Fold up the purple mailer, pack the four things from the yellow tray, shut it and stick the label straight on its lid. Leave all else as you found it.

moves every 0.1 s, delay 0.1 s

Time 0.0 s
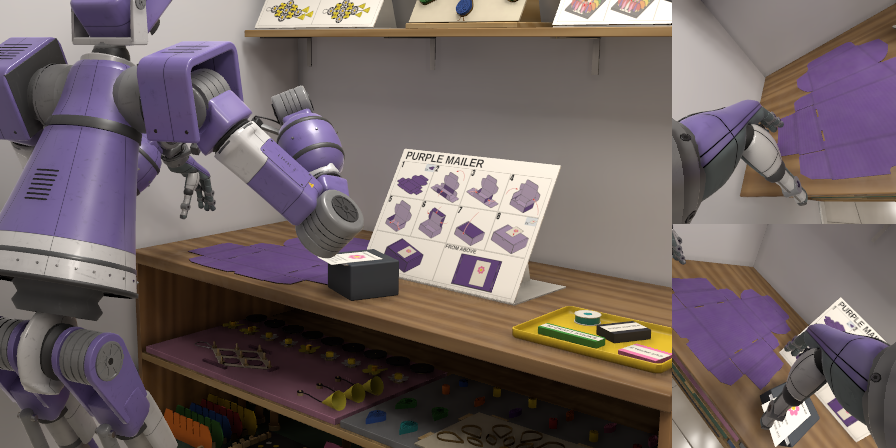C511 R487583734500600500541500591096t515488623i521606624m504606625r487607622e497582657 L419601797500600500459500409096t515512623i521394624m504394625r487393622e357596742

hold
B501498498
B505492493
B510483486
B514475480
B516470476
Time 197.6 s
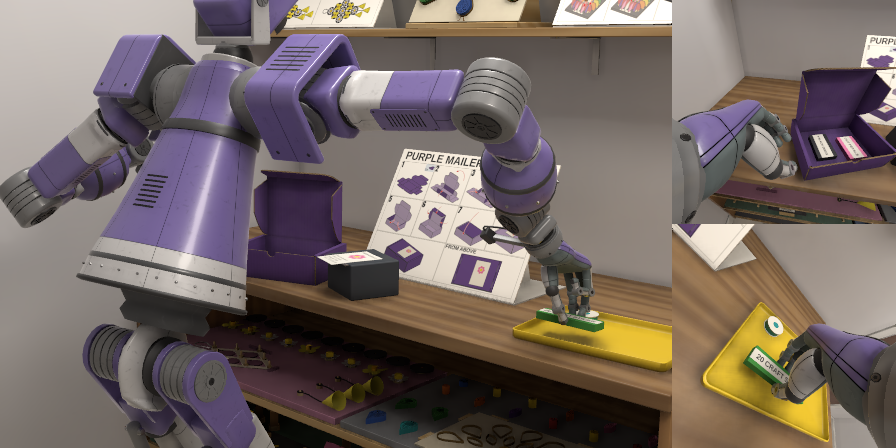C511 R601617644517597482573500568025t515526624i524566625m506566625r490540561e554522582 L430599770554582479464500407032t515476625i524430626m506430625r490460566e354577697

R485470515500491500500t501512497i499494498r500501497
R476482523500486501500r500501497
R470491529500483501500
R468497531500481500500r500501499
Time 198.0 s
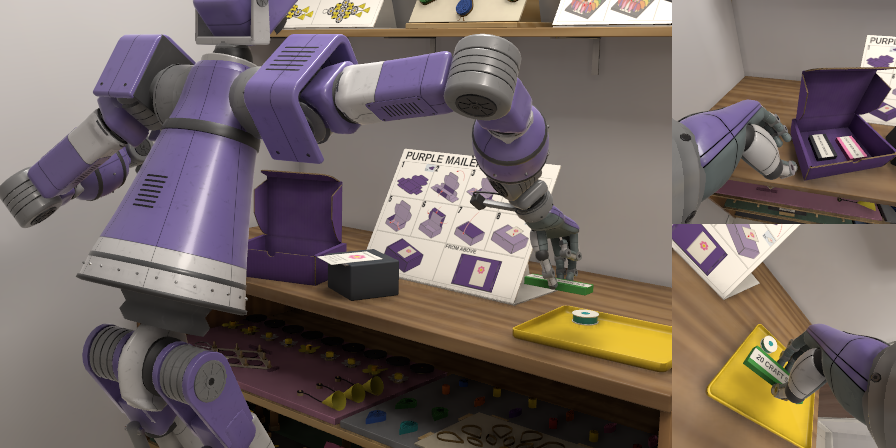C511 R595604650519597484565500576025t515525624i524566625m506566625r490541557e551515580 L430599770554582479464500407032t515476625i524430626m506430625r490460566e354577697

R466499533500480500500
R465499533500480500500r500501499
R465499533500480501500
R465499533500480501500
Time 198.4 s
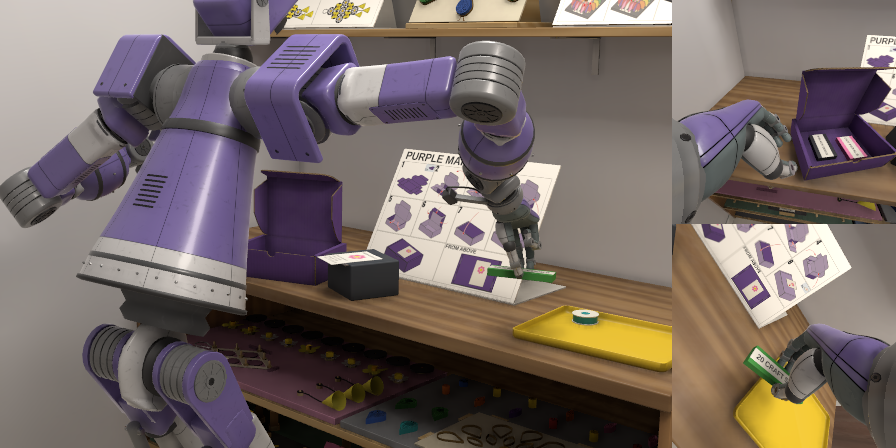C511 R582603663523597489542500591025t515525624i524566625m506566625r490542556e553518582 L430599770554582479464500407032t515476625i524430626m506430625r490460566e354577697

R466500532500481500500t501513497
R466500532500481500500t501512497
R465499533501480501500
R466499534501480501500
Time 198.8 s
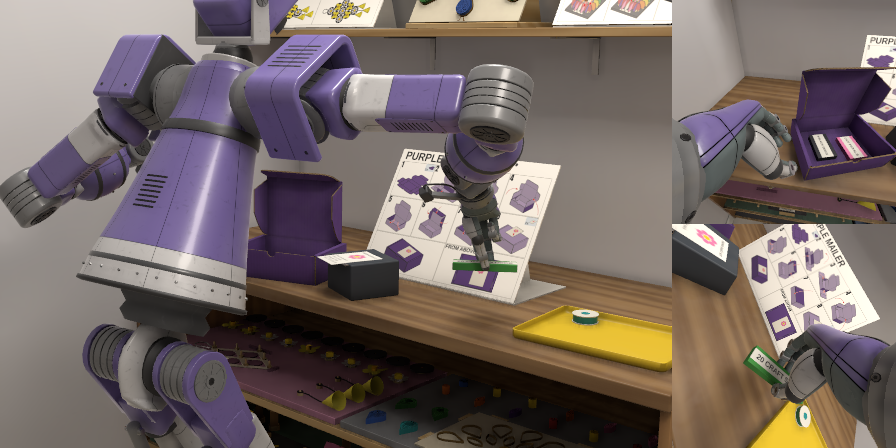C511 R567603677525597496514501599025t515525624i524566625m506566625r490543556e557527586 L430599770554582479464500407032t515476625i524430626m506430625r490460566e353577697

R467499533500481500500
R466499533500481500500e510532525
R465499533500480500500e510530529
R466499533500480500500
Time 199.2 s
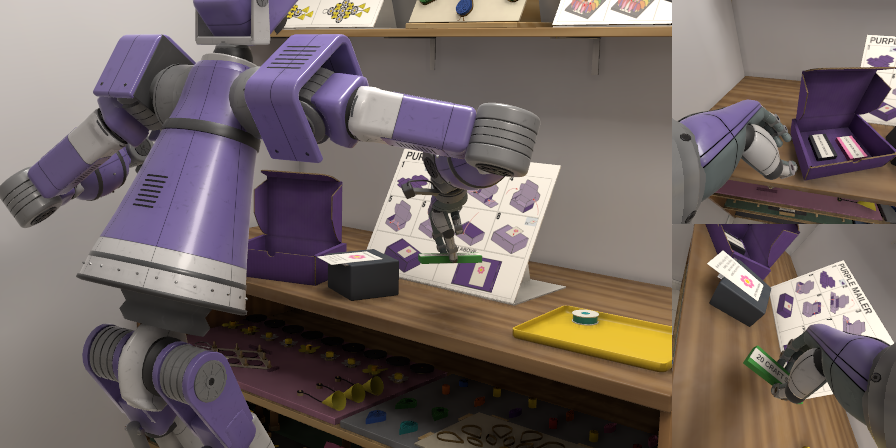C511 R553603691524597503486500599025t515525624i524566625m506566625r490543556e561540595 L430599770554582479464500407032t515476625i524430626m506430625r490460566e353577697

R466499532500481501500
R466499533501481501500
R467499532501481500500
R467499532500481500500
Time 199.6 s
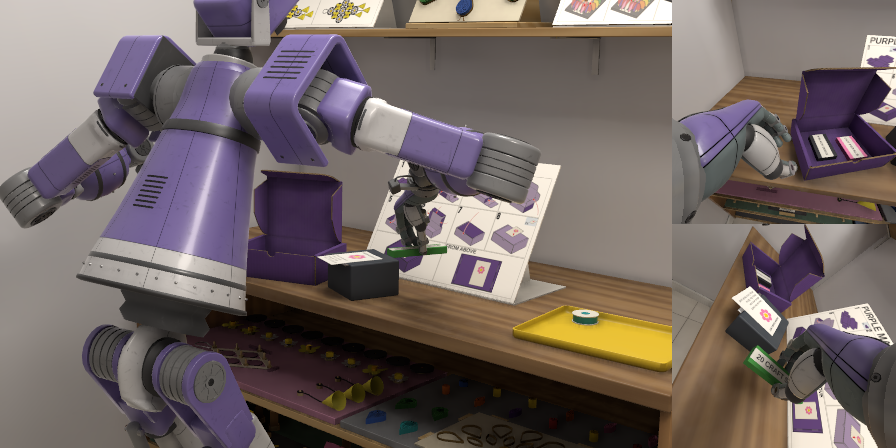C511 R538602706522597510459500591025t515525624i524566625m506566625r490543556e564552610 L430599770554582479464500407032t515476625i524430626m506430625r490460566e353577697

R467499533500481500500
R467499533500480500500
R466499533500480500500t501514497m500493498
R466499533500480500500t501516496i499493498m500492497
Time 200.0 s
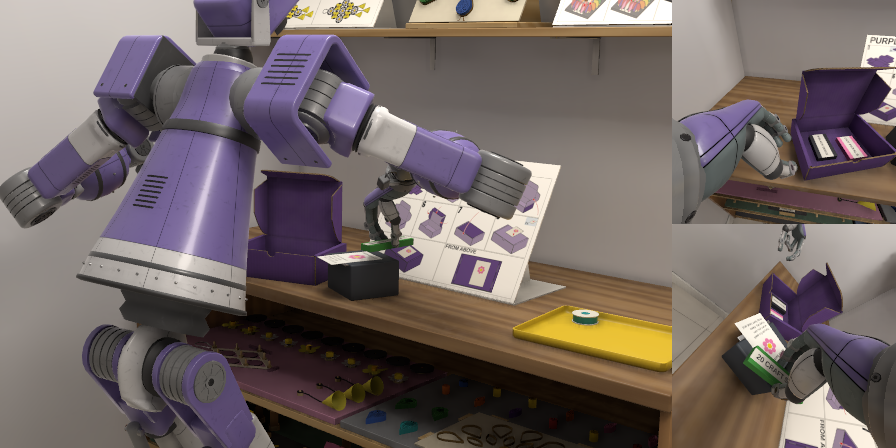C511 R524602719519597515435500576025t515525624i524566625m506566625r490543556e564561628 L430599770554582479464500407032t515476625i524430626m506430625r490460566e353577698

R467499532501481501500t501518495i499492498e491505547
R466500532501481501500
R464501530500483500500
R459504529500489500500m499491497
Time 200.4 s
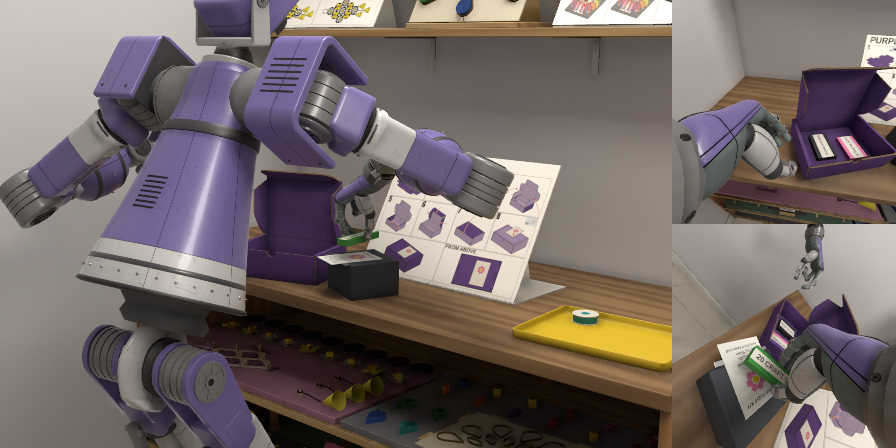C511 R510602733513597520416500554025t515526624i524566625m507566625r490543556e560564648 L430599770554582479464500407032t515476625i524430626m506430625r490460566e353577698

R456506528
R451509527
R452509526
R454509529
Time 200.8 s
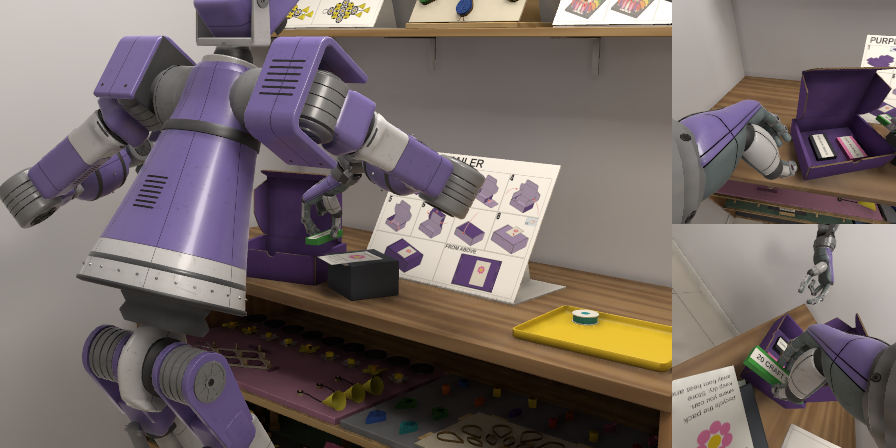C511 R491604745511597521411500545025t515526624i524566625m506566625r490543556e550567667 L430599770554582479464500407032t515476625i524430626m506430625r490460566e353577698

R457506534
R461503538
R466501539501500500500
R475501531e471490526
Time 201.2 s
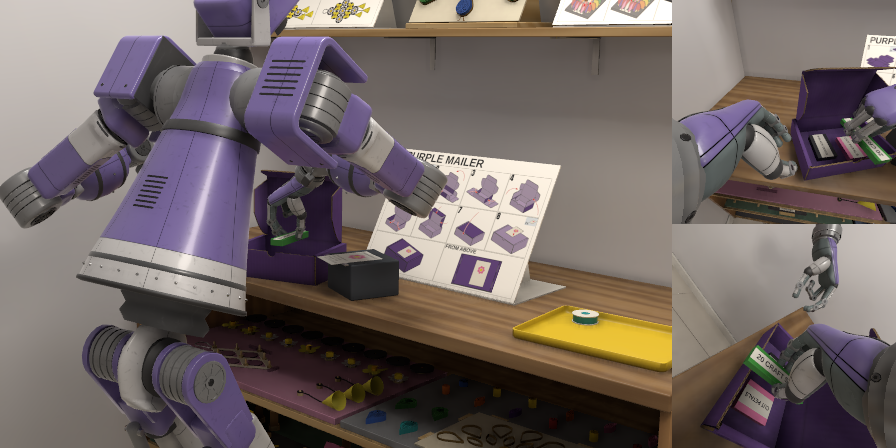C511 R473607759511597521411500546025t515526624i524566625m506566625r490543556e535569682 L430599770554582479464500407032t515476625i524430626m506430625r490460566e353577698

R481501523e480488520
R492500512e492491510
R498500504
Rt501514496i499493498m500492497
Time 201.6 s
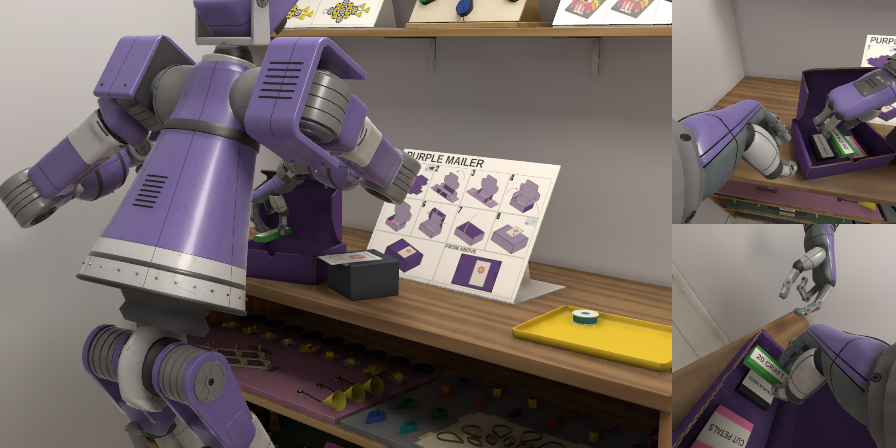C511 R464608769511597521411500545025t515526624i524566625m506566625r490543556e525565691 L430599770554582479464500407032t515476625i524430626m506430625r490460566e353577697

Rt501512498i499494499m500494498
R500502501
R502513504t501512497e500497502
R503525507e499494504
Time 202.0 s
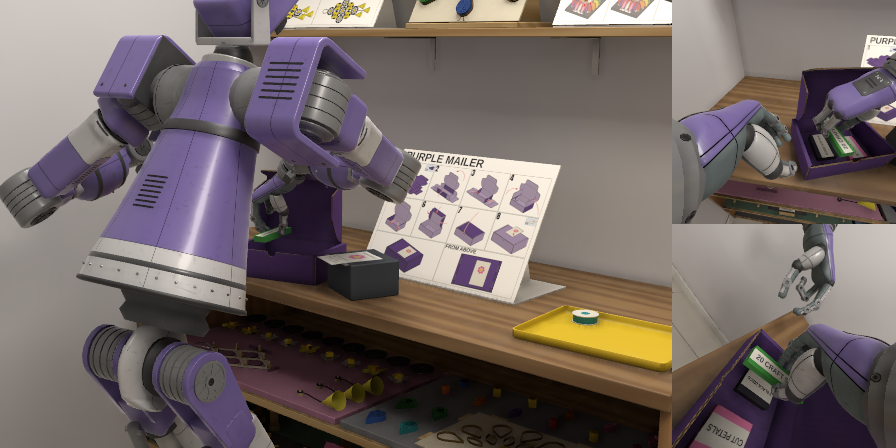C511 R465608769511597522411500546025t515525625i524566626m507566625r490543556e526565691 L430599770554582479464500407032t515476625i524430626m506430625r490460566e353577697

R504530507e497496504
R503530505t501514496i499493498m499493497e494503501
R501523502t501516496i499492498m499492497e495507499
R500516500t501514497i499493498m499493497
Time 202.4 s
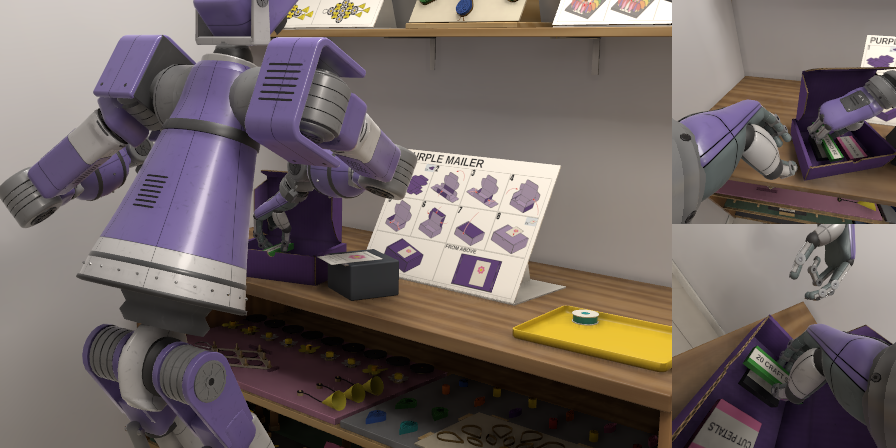C511 R466619772511597521411500546025t515526624i524566626m507566625r490543556e524564692 L430599770554582479464500407032t515476625i524430626m506430625r490460566e353577697

R500507500t501512497i499494498
hold
Rt501515497m500494498
Rt501517496i499493499m500493498
Rt501513497i499495499m500494498
Rt500504499i500498499m500498499
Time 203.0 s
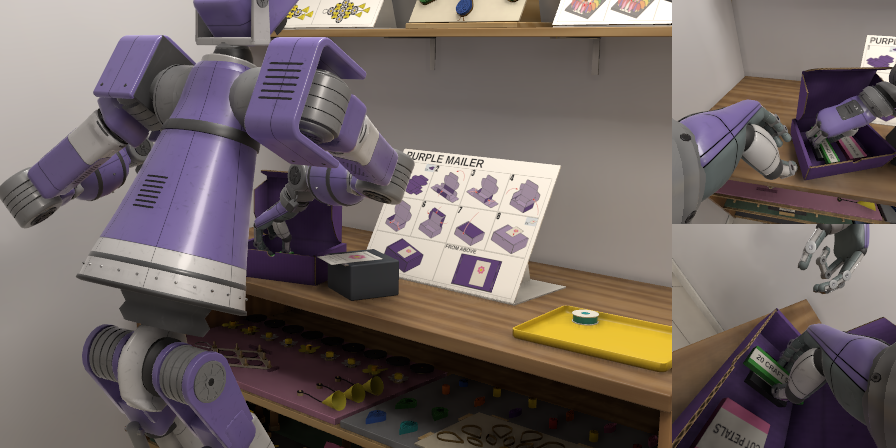C511 R466623772511597522411500545025t515525624i523565625m506566625r490543556e523565692 L430599770554582479464500407032t515476625i524430626m506430625r490460566e353577697

R501502500t500499500i500501500m500500499
Rt500499500i500501500m500501500
Rt500498500i500502500m500502500
Rt500498500i500503500m500503500
Rt500495500i500508500m500507500r500499502
